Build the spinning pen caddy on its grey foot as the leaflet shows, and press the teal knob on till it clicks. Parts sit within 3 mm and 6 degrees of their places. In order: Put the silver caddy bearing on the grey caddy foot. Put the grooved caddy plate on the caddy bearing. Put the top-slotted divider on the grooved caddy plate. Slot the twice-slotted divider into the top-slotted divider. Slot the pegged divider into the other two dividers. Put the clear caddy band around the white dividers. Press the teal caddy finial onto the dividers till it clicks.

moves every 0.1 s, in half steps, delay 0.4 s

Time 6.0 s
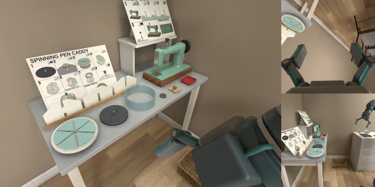C535 R512557270450586513509520403096e556516244

hold
B505500500
B516500500
B532500500
B546500500
B555500500
B558500500
B556500500
B549499500
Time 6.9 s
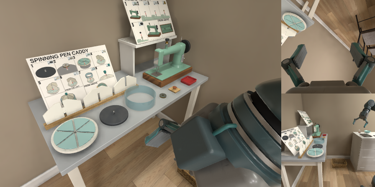C535 R507557276450585513509521403096e552516248

B537499500
B519500500
hold
hold
hold
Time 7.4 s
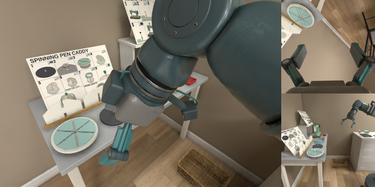C535 R486557299450586513509520402096e530516272

hold
hold
hold
hold
R506506520500504500500
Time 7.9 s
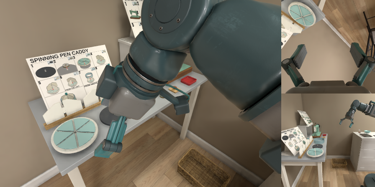C535 R485557299450586513509520402096e529516273

R518514542501506499500
R529524576504508499500
R538532601510506496500
R546540620515500493500
R551546628520490488500
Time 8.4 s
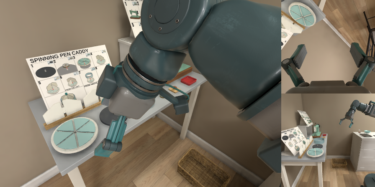C535 R486558300450586513508520402096e529516273

R554548634525480483500
R556550635529470478466
R554550636534462474500
R554552636534456471500
R554552636533452468500
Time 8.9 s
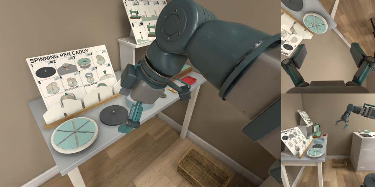C535 R494565323454586521511529405096e533522290

R556554635532450467500
R554554634531448468500
R554556634529448467500
R554556634526446467500
R554556634525444466500
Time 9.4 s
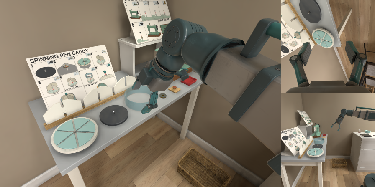C535 R505575349463589528544543421064e536528311

R553558632524444464500
R553558632522442463500
R553560632521442464500
R553560632518442464500
R553562632516440463500
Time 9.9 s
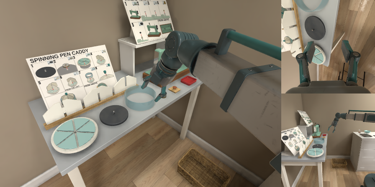C535 R514585373471590532574542448062e539535329

R554562631516440463500
R553562629514440463500
R553564629511442466500
R551564631509450470500
R550566629508458474500
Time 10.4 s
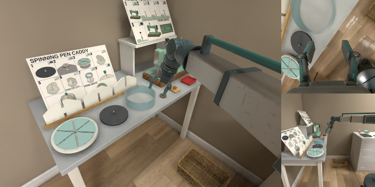C535 R526598401481592534597524491062e543545357

R550564624505470480500
R546560614503480486500
R537550594
R529538573501496496500
R518524545
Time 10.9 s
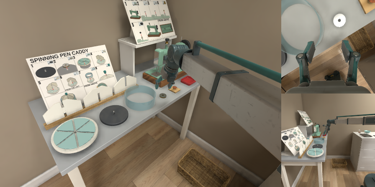C535 R535609423487593534597505522062e547554377

hold
hold
hold
hold
R499516496
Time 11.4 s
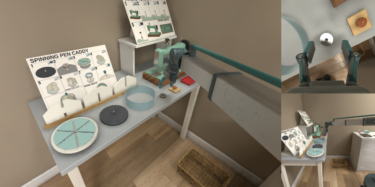C535 R541618439489593534596500528062e551562395

R494534492
R490552490
R489558492
R489560497
R492558503499498499500
R493548507
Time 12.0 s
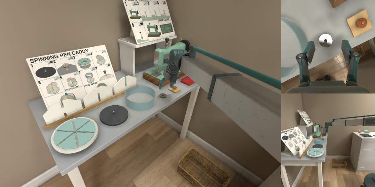C535 R541621439490593534596500528062e551566395

R494536509
R497522506500500500500
hold
hold
hold
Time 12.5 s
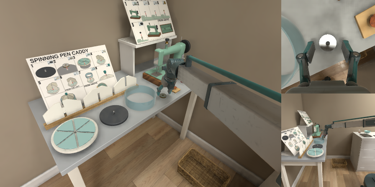C535 R539632439490594534596500529062e549575396

R500500500500500500460
R500500500500500500460
R500500500500500500460
R500500500500500500460
R500500500500500500460
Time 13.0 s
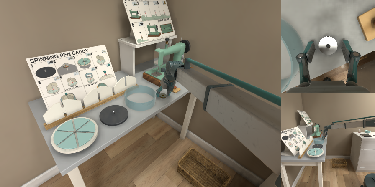C535 R539634440490594534596500529062e549576396

R500500500500500500490
R500500500500500500490
R500500500500500500490
hold
hold
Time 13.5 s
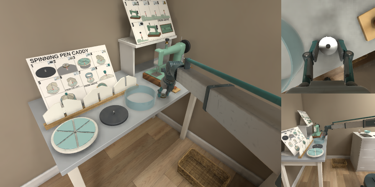C535 R539634440490594534596500529042e549576396

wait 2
R499480499
R493456496
R479426485500496500500
R460408472500494500500
R436402457500490500500
R417406445500488500500
R400420434500486500500
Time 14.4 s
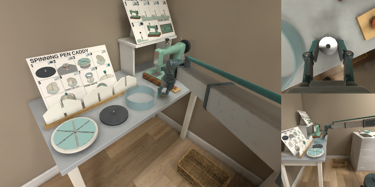C535 R538629439490594534596500529042e548572395

R390436427500486500500
R384454421500484500500
R380468420500482500500
R377486417500482500500
R376498416500482500500
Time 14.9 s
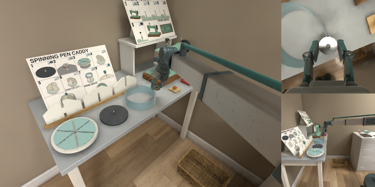C535 R522612429487594533593500536042e536557386

R376512416500482500500
R377524417499482501500
R380538420499480501500
R384548421499482501500
R391556425500482500500
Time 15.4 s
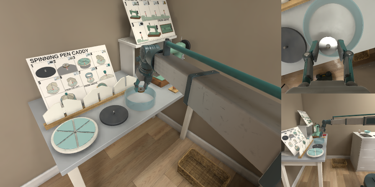C535 R499609413484594532588499547042e517554372

R401558432501484501500
R420552445500486500500
R441544460
R464526476500494500500
hold
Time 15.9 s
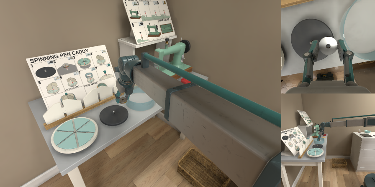C535 R478616399481594529583499556042e503560362

hold
R499502499
hold
hold
R501502499
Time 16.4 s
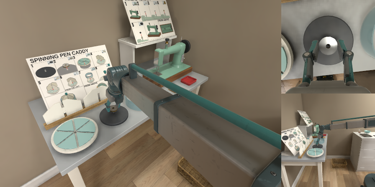C535 R469623393479593529579499561042e494567355

R503506500499500501500
R503510500
R503512500
R501514501
R500514500
R500514500
R500512500
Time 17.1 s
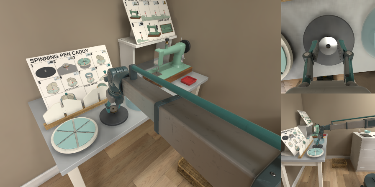C535 R469625393478594528579500561042e494568355

R500512500
R500514500
R500514500
R500516500
R501514499
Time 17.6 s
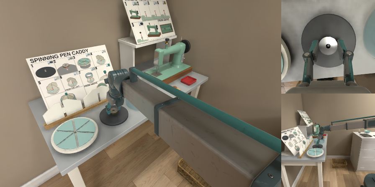C535 R469627393478594528579500561042e494570356

R501514499
R500512500
hold
R500500500
hold
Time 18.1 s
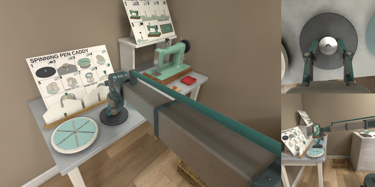C535 R469630393478594528579500561042e494573356

hold
hold
hold
hold
R501500501500500500514
R501500501500500500513
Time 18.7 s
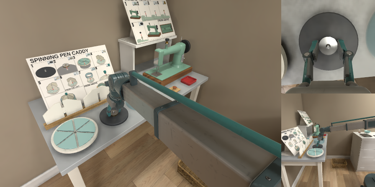C535 R469630393478593528579500561042e494573356

hold
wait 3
R500496500
R504480493
R508460483503498500500
R516442460514492497500
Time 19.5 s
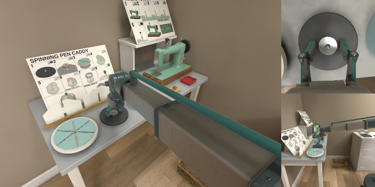C535 R469630393478593528579500561055e494573356

R520434436527484493500
R520442419544474487500
R516454412556466479468
R510470409566460475500
R506480411572458472500
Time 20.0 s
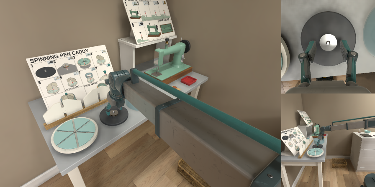C535 R471624390478593531578498562055e496567349

R501488409573458471500
R496494407572460472500
R490500407569460472500
R486504408565462474500
R480508414560462475500
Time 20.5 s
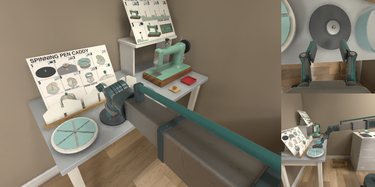C535 R473617373480578560559461570043e500570316

R479512421556464479500
R476516427551464482500
R475518434548466482500
R472520437546466484500
R471522441548468485500
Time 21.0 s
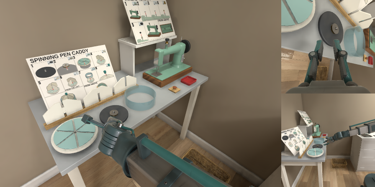C535 R472617356474549583532423556023e503583290

R467524443549468487500
R460530441549466487500
R445540436552464486500
R437548433549464489500
R437548442538470492500
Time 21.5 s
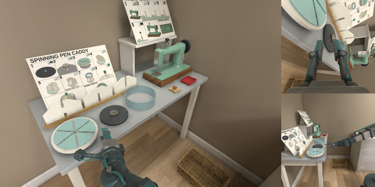C535 R468621345461528588514407535023e506594279

R447540457524480495500
R467526476
hold
R493506496
R499500499500498500500
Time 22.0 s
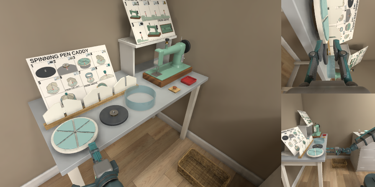C535 R457629332442502582501400504023e505615272

hold
R500500500
hold
R497500503
R492498511
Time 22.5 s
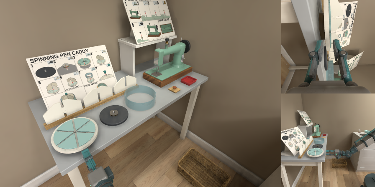C535 R454632330440500580500400500023e504617271

R485496521
R478498529
R474502533
R474504533
R475502531
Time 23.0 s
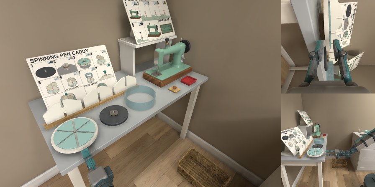C535 R453631331439500580500400500023e503617273

R481500526
R486498520
R490500513
hold
hold
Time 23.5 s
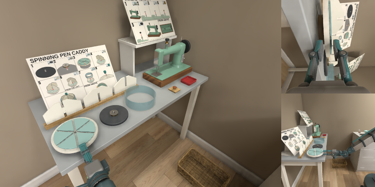C535 R448631337439500580500400500023e499618278

R499502501500500500477
hold
hold
hold
hold
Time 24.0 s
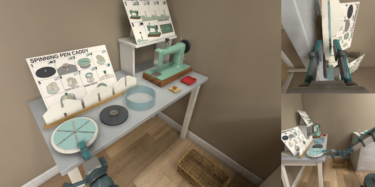C535 R447631339439500580500400500023e497618280

hold
hold
hold
R501484501
R506468506500502500500
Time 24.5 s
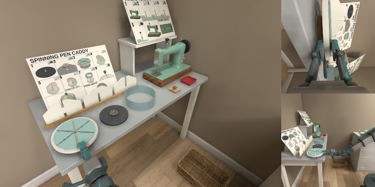C535 R447631339439500580500400500016e497618280

R519450518501506501500
R534444533503508503500
R552448556503512503500
R565460571504516501500
R573474580504520501500
R578488584503520500500
R579500585501520501500
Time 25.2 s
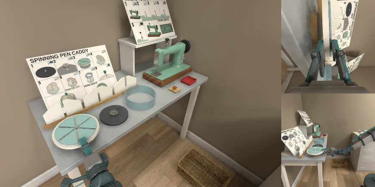C535 R449626341441501581500400501016e499612281

R579510585501520501500
R578518581501520501500
R573524577501518501500
R562526566501516501500
R547522552501512501500
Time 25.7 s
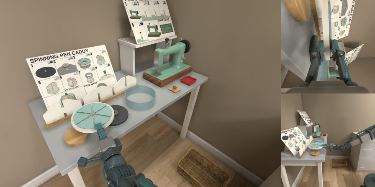C535 R462621356451500587500400500016e506609290

R530514532
hold
hold
R501500501
hold
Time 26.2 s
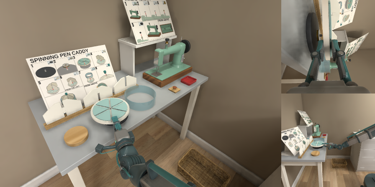C535 R476626371461500592500400500016e512613301

hold
R500502500503500500500
R499506499
R499510499
R499512499
R500512500
